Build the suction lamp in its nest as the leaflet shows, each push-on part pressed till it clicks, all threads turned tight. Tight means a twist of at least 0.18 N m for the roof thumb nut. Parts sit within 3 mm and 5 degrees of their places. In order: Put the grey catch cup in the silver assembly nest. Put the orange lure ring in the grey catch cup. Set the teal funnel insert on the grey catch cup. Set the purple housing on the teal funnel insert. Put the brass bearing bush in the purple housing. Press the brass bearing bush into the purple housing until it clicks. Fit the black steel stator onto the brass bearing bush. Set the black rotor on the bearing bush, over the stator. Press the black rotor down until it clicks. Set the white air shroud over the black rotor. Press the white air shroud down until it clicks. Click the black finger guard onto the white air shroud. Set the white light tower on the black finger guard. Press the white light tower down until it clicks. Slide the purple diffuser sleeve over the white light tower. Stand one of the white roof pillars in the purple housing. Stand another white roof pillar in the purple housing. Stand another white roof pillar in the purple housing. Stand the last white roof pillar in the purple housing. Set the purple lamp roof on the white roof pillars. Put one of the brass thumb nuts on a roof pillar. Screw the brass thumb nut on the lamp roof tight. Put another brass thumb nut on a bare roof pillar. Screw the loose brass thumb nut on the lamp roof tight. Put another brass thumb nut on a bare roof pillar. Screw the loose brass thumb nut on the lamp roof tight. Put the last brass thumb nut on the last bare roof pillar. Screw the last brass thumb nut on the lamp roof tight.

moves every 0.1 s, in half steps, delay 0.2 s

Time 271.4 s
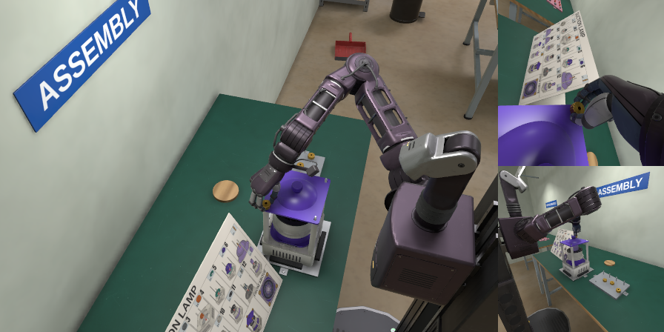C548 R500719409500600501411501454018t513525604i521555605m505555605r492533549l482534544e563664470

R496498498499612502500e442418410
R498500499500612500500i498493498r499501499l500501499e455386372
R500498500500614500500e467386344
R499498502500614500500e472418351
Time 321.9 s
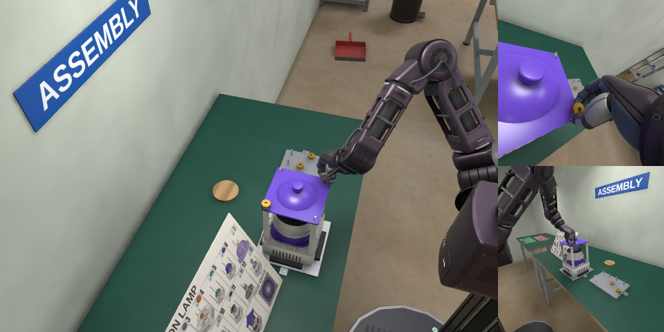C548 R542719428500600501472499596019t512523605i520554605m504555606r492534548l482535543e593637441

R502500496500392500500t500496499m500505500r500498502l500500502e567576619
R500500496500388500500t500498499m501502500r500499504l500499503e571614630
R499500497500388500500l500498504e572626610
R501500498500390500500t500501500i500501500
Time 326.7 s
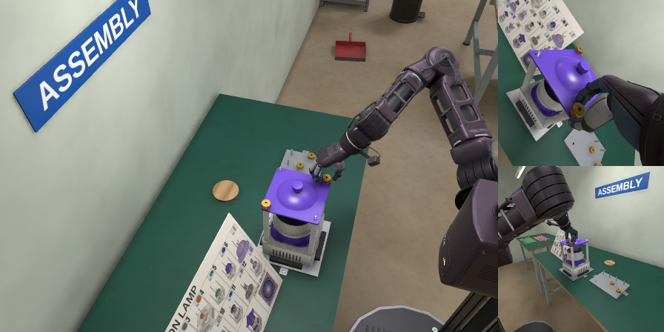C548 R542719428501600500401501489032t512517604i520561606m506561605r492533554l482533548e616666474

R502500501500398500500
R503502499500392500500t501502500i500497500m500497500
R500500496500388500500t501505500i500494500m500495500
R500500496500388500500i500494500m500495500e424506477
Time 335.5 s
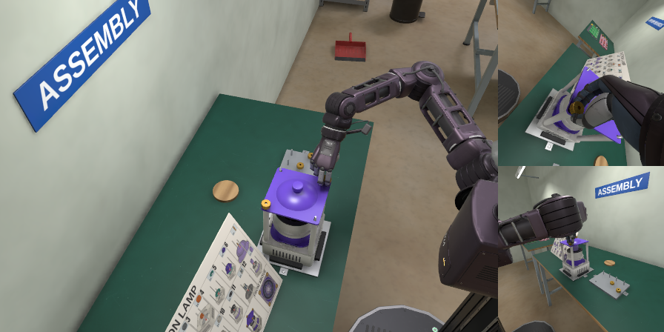C548 R542719429501600501446501416017t511525604i520555605m505554605r492534553l483533548e612676476

R497498496500596500500r500500498
R497500496500598500500r500500498l500501498e480464486
R497500496500602500500
R496498498500604500500e442444464
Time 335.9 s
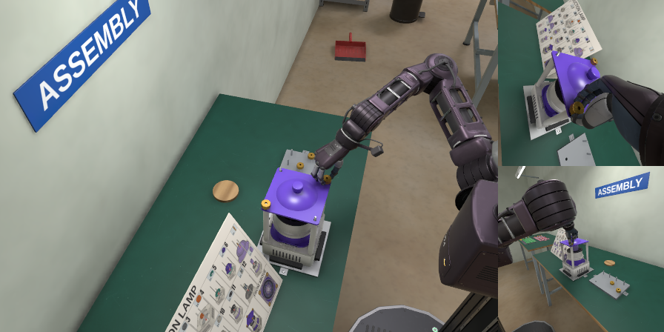C548 R543719428501600500404501473017t511524604i520554605m505553605r492533550l482533545e617671476

R496498498500596500500r500501499l500501499e439422444
R496498498502588501500e440404423
R496498498503586499500t509523492r500501499l500501499e445400405
R497498501503580499500e452412400
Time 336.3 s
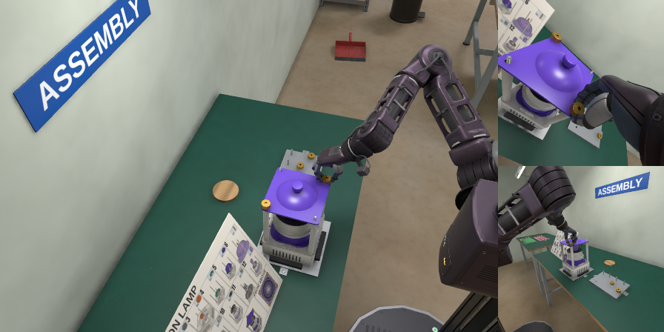C548 R542719428500600499410501545017t509524604i520553605m505553605r492534549l482534544e606658468

R497498501502550501500t512523492r500501499
Re492482476
R499498502t514524491i498491497m500489495
R498498499501502498500
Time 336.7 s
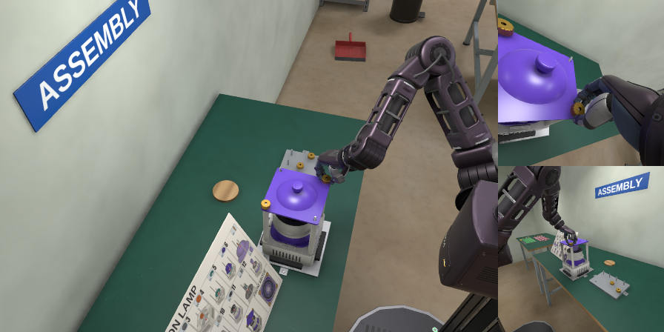C548 R542719428500600500444500583016t506524604i520552605m505554605r492535548l482535543e597642451

hold
R499498497501510498500t515524491i498490497r499501499
R498498499501536498500e480482465
R498498499500556500500e470474444
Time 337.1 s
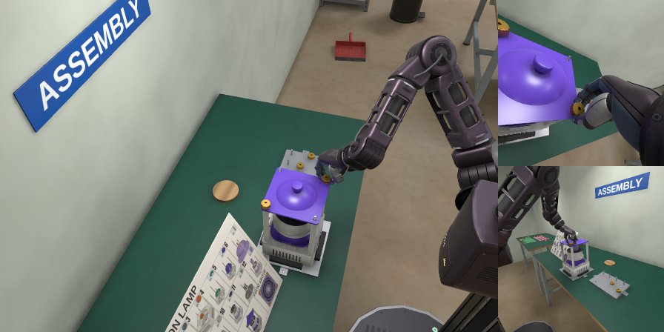C548 R542719428500600500444500583016t507525604i520553605m505554605r492535547l482535543e597641450

R497498496500540500500
hold
Rt515524491i498489496
hold
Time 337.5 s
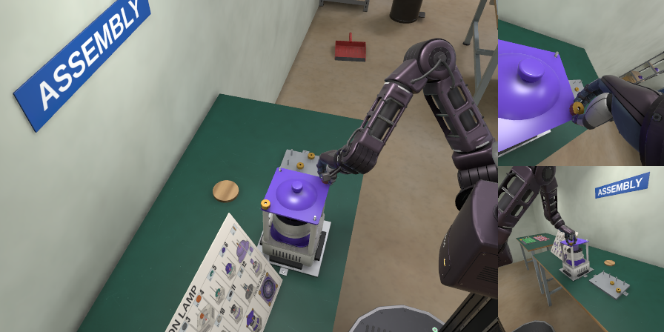C548 R542719428499600500468500595017t508524604i520553605m505554605r491536547l482535543e593638443

R497500496501504498500
R496500498501510498500e494496486
R496498498500536500500e483484458
R496498498500556500500e474482440
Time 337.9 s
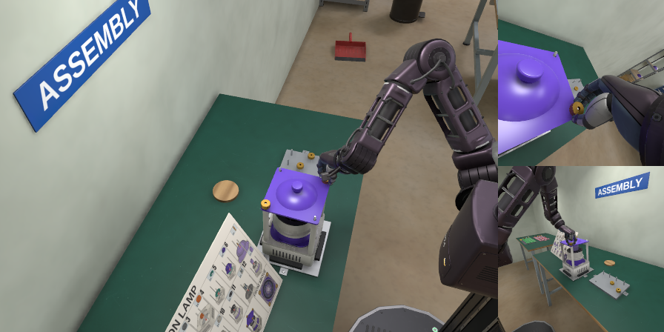C548 R542719429500600500469500595017t508524604i520553605m505554605r491536547l482535543e592638442

R496500496500542500500
Ri497487495m500492496
hold
R496500498
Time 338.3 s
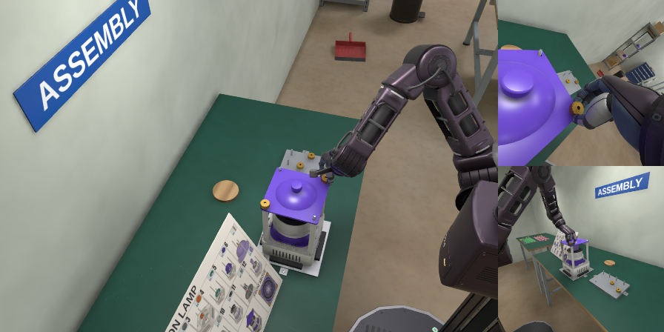C548 R542719428499600501496499600016t508525604i521554605m505553604r491536547l482535543e589635434

Rt512517495i497491497m499494498
Rt504505499i499497499m500498499
Rt500499500i500501500m500501500
Rt501497500i500504500m501503500
Rt502494500i500506500m500505500
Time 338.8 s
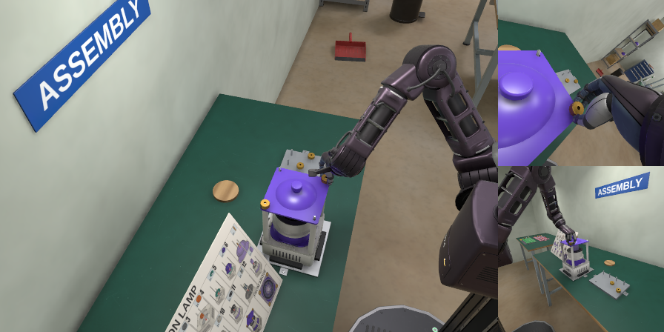C548 R542719429499600500497500600016t506525604i521554605m504553604r491536547l482535543e589635434

Rt505493500i499507500m500508500r500500501l500500502
Rt506495500i499504500m500508500r500498505l500499503
Rt504498500m500503500r500499504l501498505
Rt502501500r500499506l500499503
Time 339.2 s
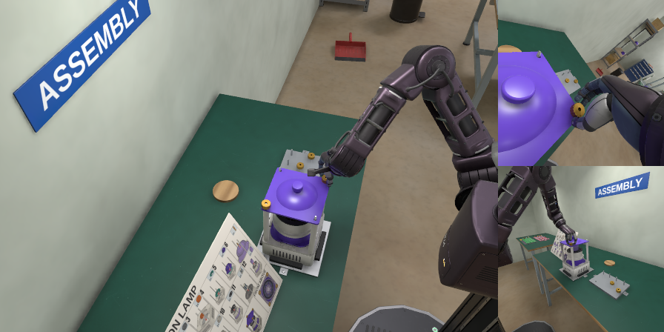C548 R542719429499600500497500600028t508519604i521560605m505559604r491536547l482535543e589635434

Rl500500502
R499500497501490498500r501499503l500500501
R499500497501452498500t501500500r500500502l501500501e525494522
R499500497498414499500r500500501l501500501
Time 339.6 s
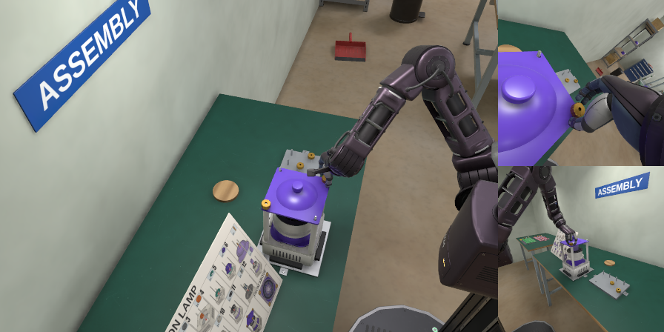C548 R542719429500600500497500600032t512517604i520561605m505562605r491534554l481533548e589635434

R502498496498398499500e559528597
R502498496500392500500t500504500i500495500m500496501l500499502e564564626
R501500498499394502500l500499501e567596633
R499500497499402502500t500504500i500495500m500496500e564608617
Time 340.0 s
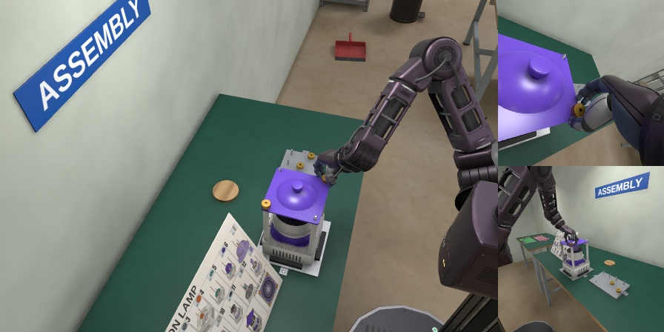C548 R542719428501600500447501584032t513517604i520561605m505562605r491534555l482533549e597637445

R500500500501444503500t500503500i500495500m500495500
R499500497502482501500t500499500i500495500m500495500
Rt499499500i500495500m500495500
Ri500495500m500495500
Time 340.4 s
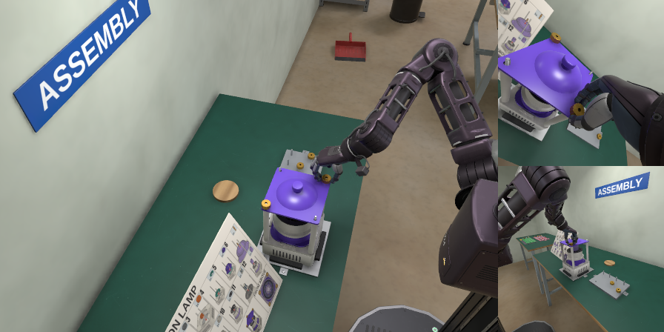C548 R542719429500600500407500535023t514520604i520555605m505557605r491534555l482533550e609655467

R500500500498502499500i500495500m501500500
Rt500502500i500499500m500499500
Rt500511498i499496498m500495498r500500499
R502500496500504500500t501517496i498493497m499491496r500500497l501500498
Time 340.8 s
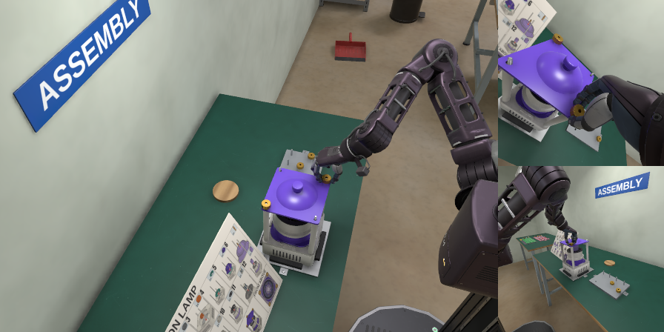C548 R541719428500600500406500535021t513519605i520550606m505553606r491534555l482533550e609655467

R501500498500518500500i498492497
R501498498500532500500t501516496i498491497m500491496
R501498498502540501500r500500498l501500498e473476473
R503498499502538501500r500500498
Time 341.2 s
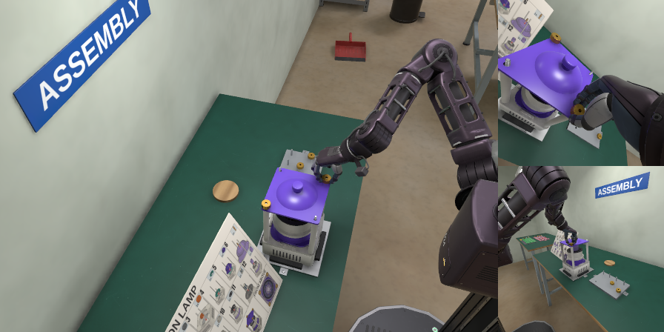C548 R542719428500600500409500540017t513521604i520550605m505553605r492534553l482533548e608654466

R503498499500522500500t504517495m499490496r500500498l500500498
R503498499500508500500t505519494i499492497m499488495r500500498l500500498
Rt506521494i499491497m499487495r500500498
R503498499t506522493m499486494r500500498l500501498
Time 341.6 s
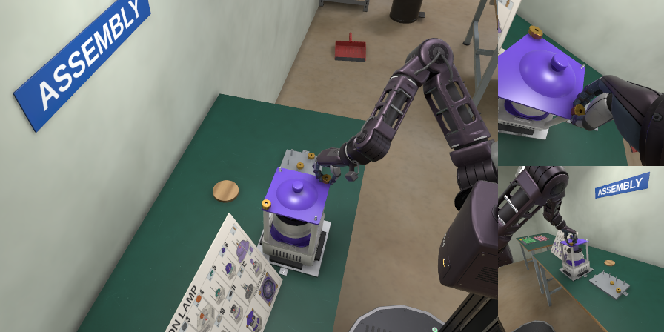C548 R541719428500600500421500561016t510522604i519548605m506553605r492534551l483533546e603651462

Rt504515496i498494498m499490496
Rt501505499i499498499m500497499r500500501l500500501
Rt500499500i500502500m500501500
Rt500497500i500504500m500504500
Rt500495500i500506500m500506500
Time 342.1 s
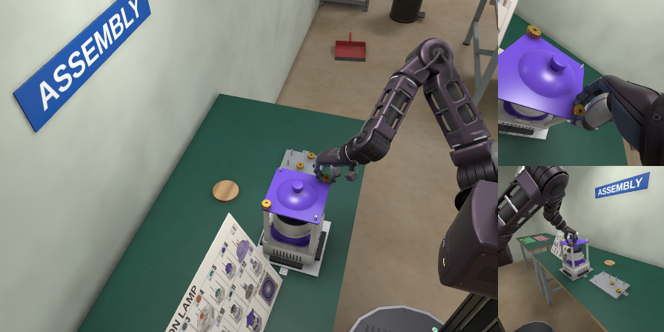C548 R541719428500600500421500562018t510521604i520549605m506554606r492534549l482533545e603651462

Rt501489499i500517499m500512499r500500502l500500501
Rt502492500i500515500m500509500
Rt502497500i500509500l500500501
Rm500501500r500500502l500500501
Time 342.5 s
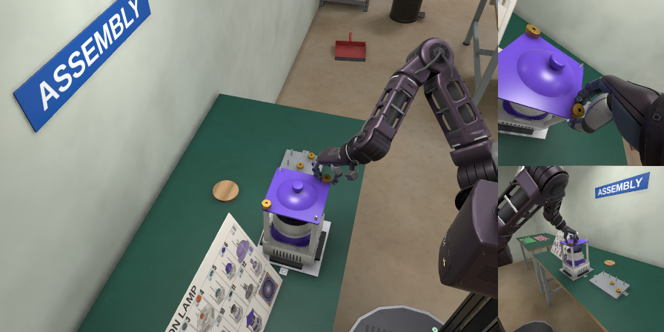C548 R542719429500600500421500562036t511513604i520561605m506563605r492534551l482533546e603650462

Rl500500501
Rr500500502l500500501
Rr500500502l501500501
Rl501500501
R499496497l500500501
R499494497l500500502
Rr500500501
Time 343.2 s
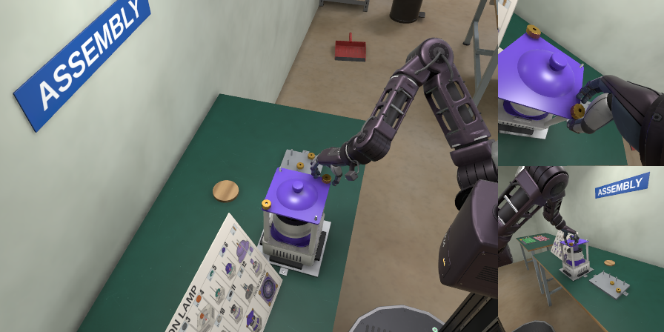C548 R542719429500600500421500562041t512513604i520566605m506566605r492533555l482533548e603650462

hold
hold
R501484498t500501500i500499500
R500466500
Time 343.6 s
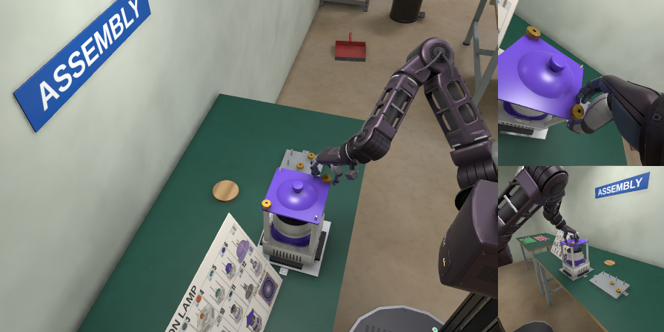C548 R542718428500600500421500562041t512513604i520566605m506566605r492533556l482533550e603650461

R499452511500494500500
R497454528500486500500e546500516
R494496551500478500500
R490544569500470500500e539572556
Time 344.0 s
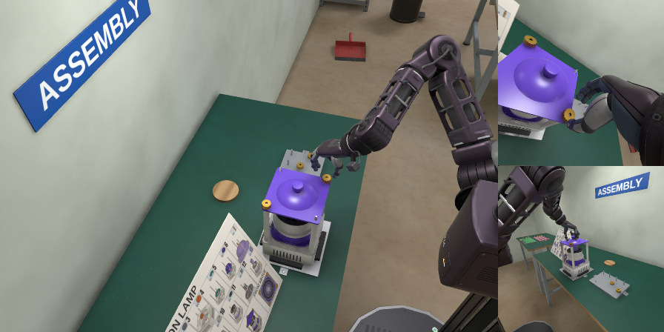C548 R541711430500600500419500559040t512513604i520565605m506566605r492533556l482533550e607649462

R489570575500466500500e539604565
R489576575500466500500e540616558
R490574573502468501500e539602542
R492574572502468501500e536586527
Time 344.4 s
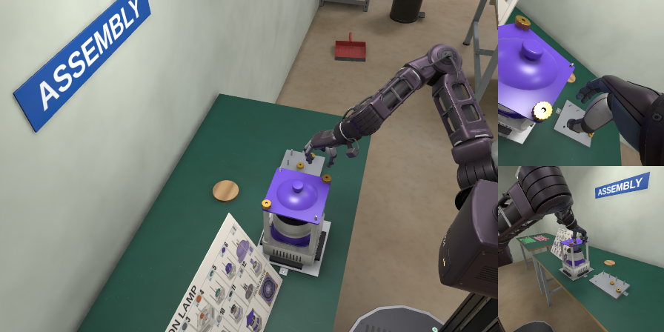C548 R539720445500600499408501540040t512513604i520565605m506566605r492533556l482533550e616662472

R493574571502468501500
R491572572502468501500
R490574573502466501500
R490576573500466500500e500540504
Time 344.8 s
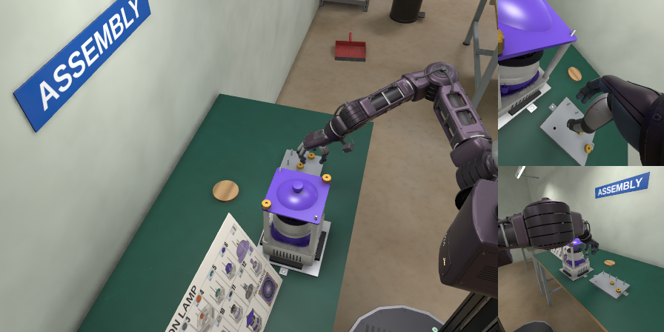C548 R538736461501600500401501517040t512513604i520565605m506566605r492533556l482533550e623681479

R490574573500466500500e486536502
R492574574502466501500
R491570572502468501500
R492564565502470501500
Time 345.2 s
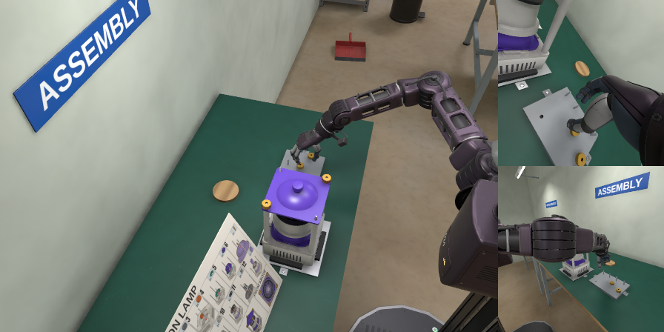C548 R536753478501600499400501491040t512513604i520565605m506566605r492533556l482533550e622688480

R493550550501476503500
R495534531501484503500
R498514513502492501500
hold
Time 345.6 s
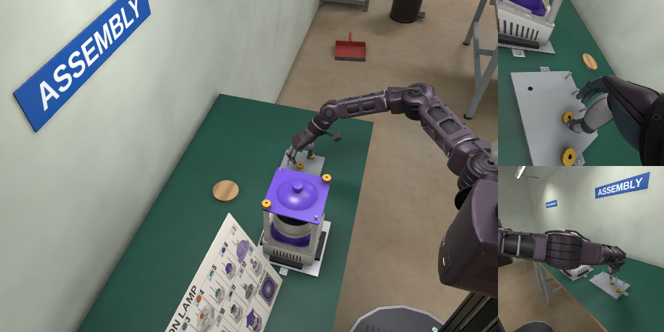C548 R534766491500600499404500473040t512513604i520565605m506566605r492533556l482533550e614697479

hold
hold
hold
R501498498
hold
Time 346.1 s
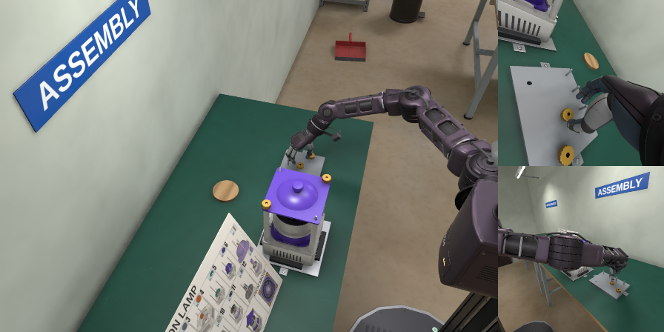C548 R534767492500600500404500470040t512513604i520565605m506566605r492533556l482533550e613699478

R501496498
hold
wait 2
R501510498
R501520498
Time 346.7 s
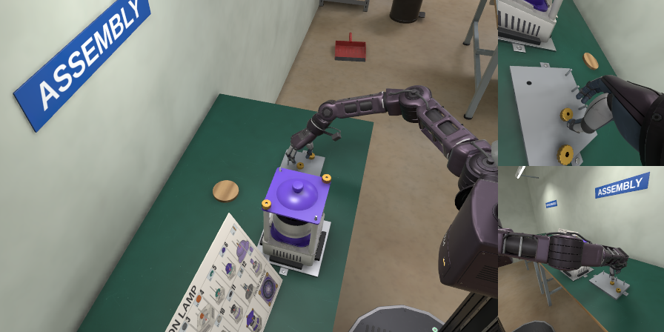C548 R534767492500600500404500470040t512513604i520565605m506566605r492533556l482533550e613699478

R502528496
R502530496
R501528498
R501522498
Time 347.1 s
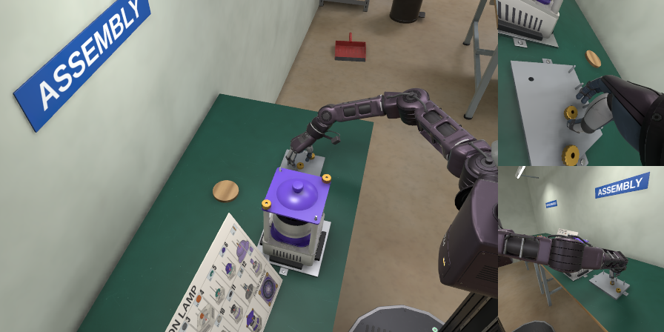C548 R534772492500600500404500470040t512513604i520565605m506566605r492533556l482533550e612701478

R501512498
hold
hold
Rt500506500i500494500m500494500
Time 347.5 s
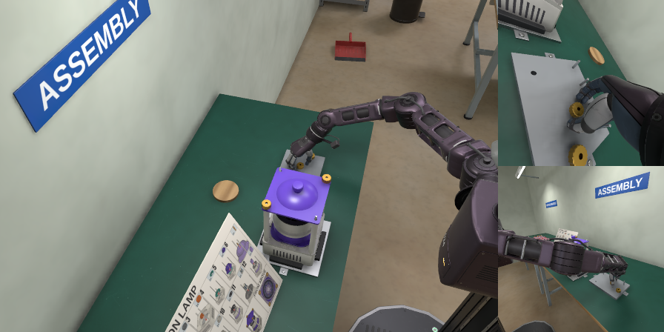C548 R534776492500600500404500470040t512513604i520565605m506566605r492533556l482533550e611704477

Rt500512500i500488500m500488500
Ri500488500m500488500
Rt500511500i500488500m500488500
Rt500501500i499499500m500499499
Rt501506498i499499499m499498498r500500499
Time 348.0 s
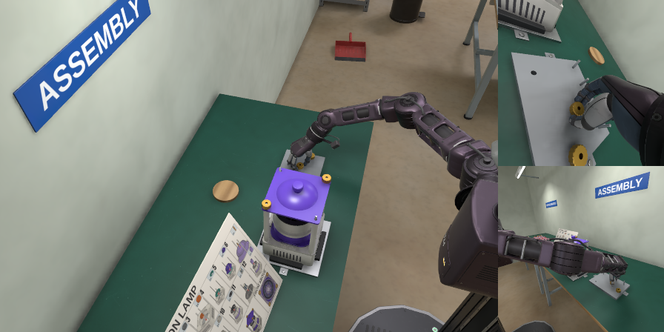C548 R534776492500600500404500470021t512522605i520556605m506556606r492533556l482533550e611704477

Rt502513496i498497498m499496497r500500497l500500498
Rt502516495i499494498m499493497l501500498
Rt501514496i499493498m500493497
Rt501514496i499491498m500491497r500500498l501500498
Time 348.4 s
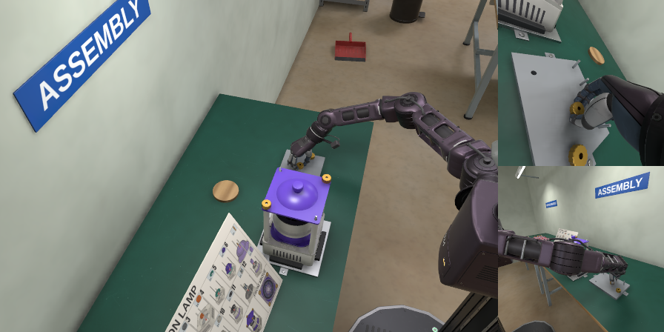C548 R534776492500600500404500470019t513523604i520555605m505555605r492533555l482533549e611704477

R500496496t500509497i499494498m500494498r500500498
R499490497r500500498l500500498
R501484498r500500498l500500498
R501474498t501511498i499495499r500500498
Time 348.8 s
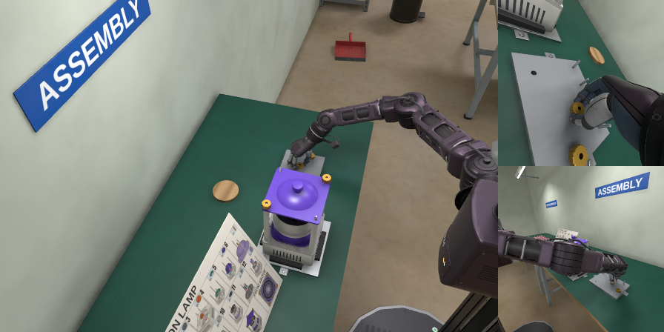C548 R534776492500600500404500470018t513523604i520554605m505554605r492533552l483533547e611704477

R502468496
R502478496r500501498l500501498
hold
hold
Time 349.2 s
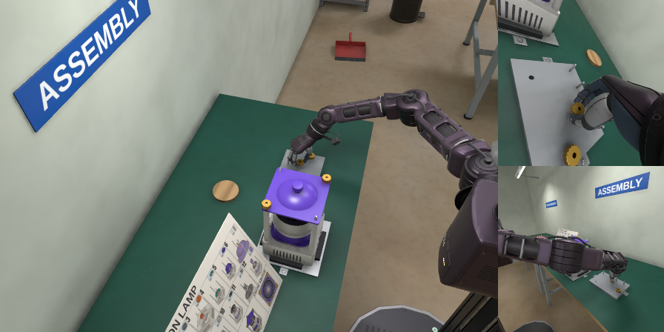C548 R534771492500600500404500470019t512523604i520554605m505554605r492533550l483533545e612702478

R501480498500498500500e499484502
R501458498500496500500r499501499l500501499e505476503
R501428498500494500500e516470504
R500404496500492500500e515462505
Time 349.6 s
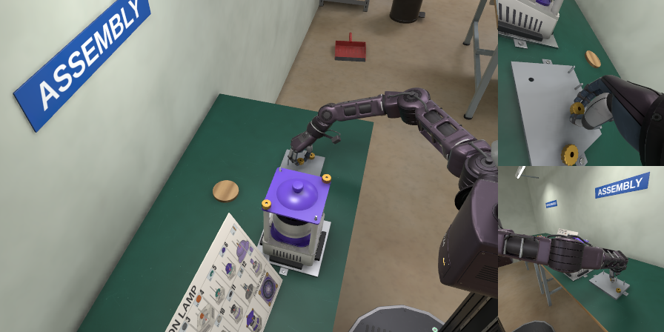C548 R534769492500600500405500470019t512523605i520554605m505554605r492534548l482534543e612700478

R500392491500490500500
R499390484500488500500t501512496m500494498r500501499
R500394469500482500500t501514496i499494498m500493498
R500402451500476500500t501515496i499493498
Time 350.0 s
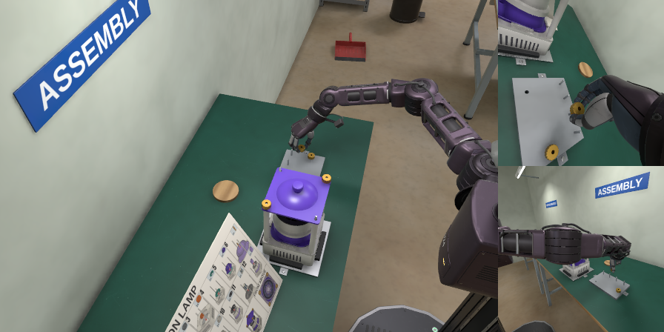C548 R534750492500600500406500465019t512523605i520554605m505554605r491535547l482535543e615693479

R499418430500470500500m500492497r500501500
R497428413500466500500e491468495
R495444403501464498500
R497456395498462499500
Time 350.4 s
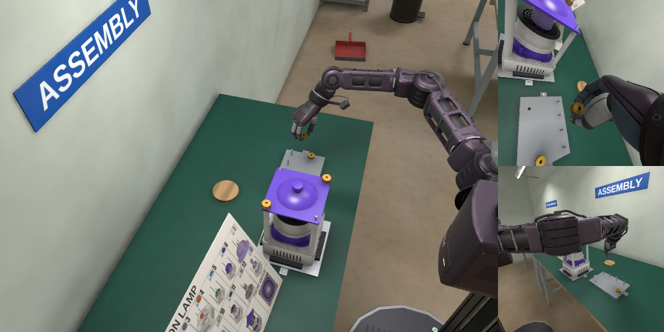C548 R534730482500600500414500449018t512523604i520554605m505555606r492536547l482535542e616686479

R498464394498462499500
R498466394500462500500
R496464393500462500500t501512496i499494498m500493497e464478486
R496464393498462499500t501514496i499493498m500492497e462474483
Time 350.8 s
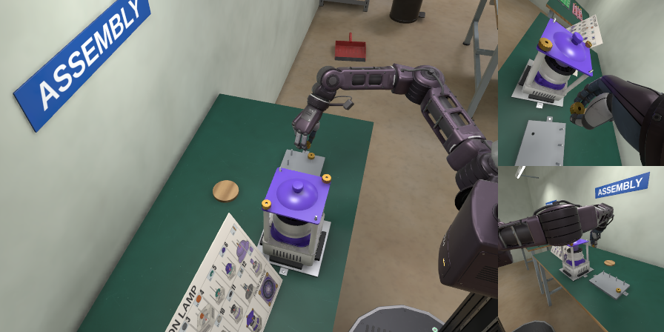C548 R533720461500600500431500427018t512523604i520554605m505555606r492536547l482535542e612681477

R498464394498462499500e454476479
R498464394498462499500t501513496i499494498m500493497e452478476
R498466394500462500500t501512497i499495499m500494498e447478471
R496466393500462500500t501510497e444474465
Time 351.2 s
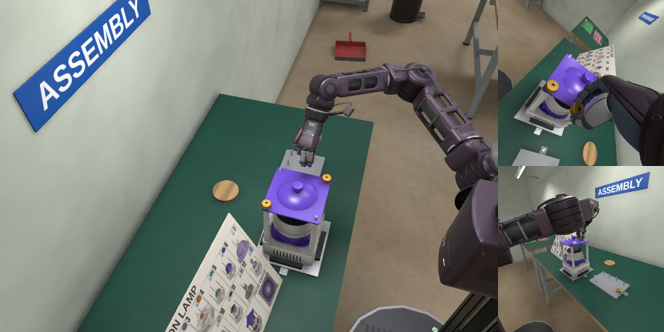C548 R532712438500600500455500411018t512523604i520554605m505554605r492536547l482535542e603676474

R498468394500462500500
R498476394497464501500
R497500400498466499500
R498522411500468500500
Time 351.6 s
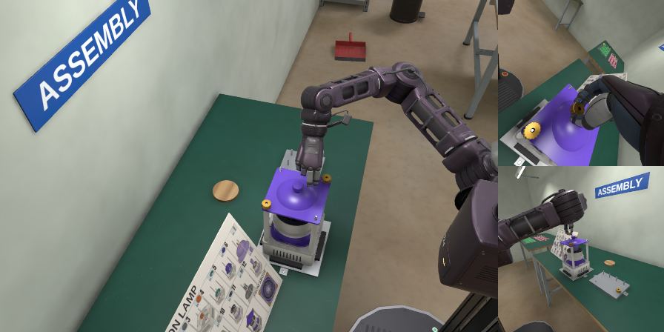C548 R531705415500600501482501402019t512523604i520554605m506555606r492536547l482535542e591671466

R499534444500480500500e467510477
R501536476e489510495
R503522495499498502500t501512497
Rt501511498
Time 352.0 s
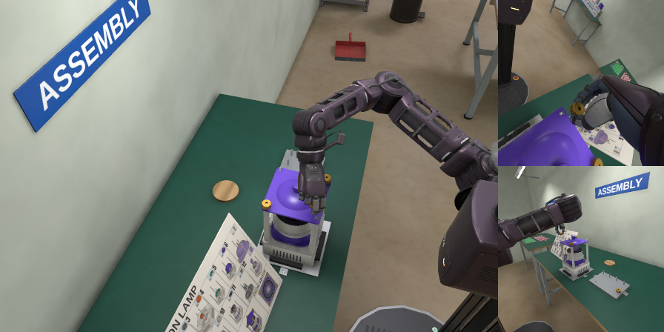C548 R530708398500600501503501400019t512523604i520554606m506555606r492536547l482535542e580671458

R501500498500500500500
hold
R502500496
R505504498
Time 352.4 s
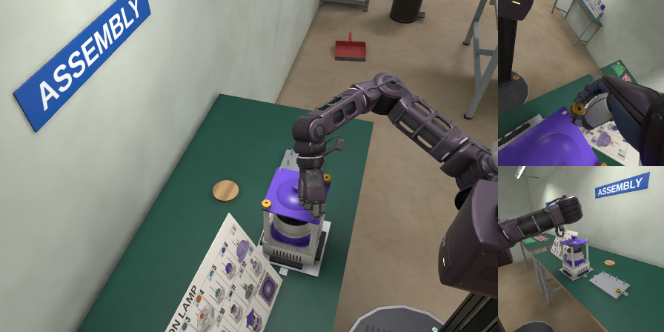C548 R530711397500600500504500400019t512523604i520554606m506555606r492536547l482535542e579673458

R509506500
R509508500
R509508500
hold
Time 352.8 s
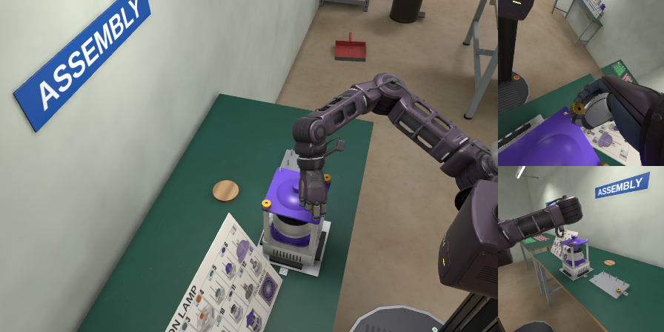C548 R531712397500600500504500400019t512523605i520554606m506555606r492536547l482535542e580673459

hold
hold
hold
R502506496
R502512496
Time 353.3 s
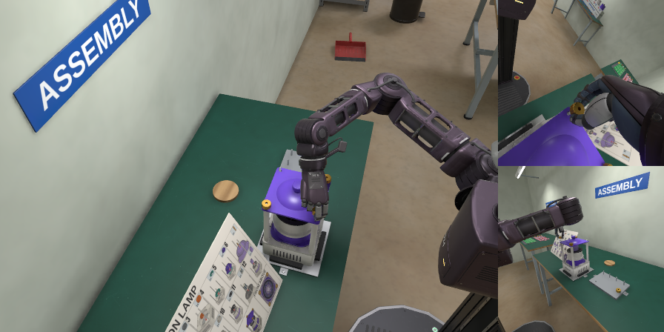C548 R532713398500600500504500400019t512523605i520554606m506555606r492536547l482535542e581674460

R501514498
R501512498
R501508498
R502506496
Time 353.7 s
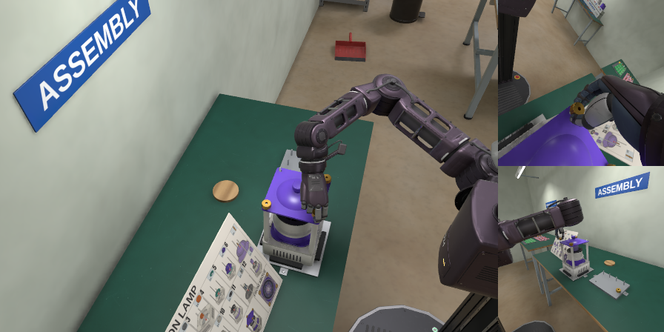C548 R532716398500600500504500400019t512523605i520554606m506555606r492536547l482535542e580675460

R502504496
hold
hold
hold
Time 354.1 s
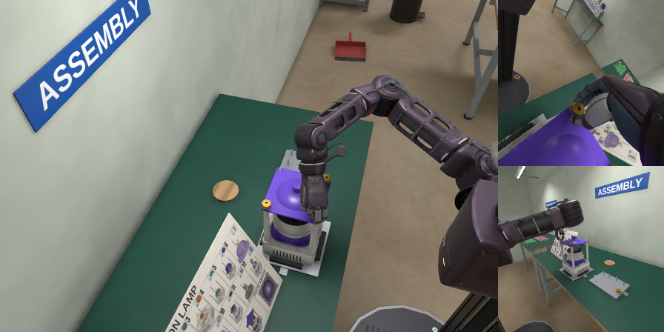C548 R532717398500600500504500400019t512523605i520554606m506555606r492536547l482535542e580676460

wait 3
R500500496
hold
hold
R502498496
hold
R502502496
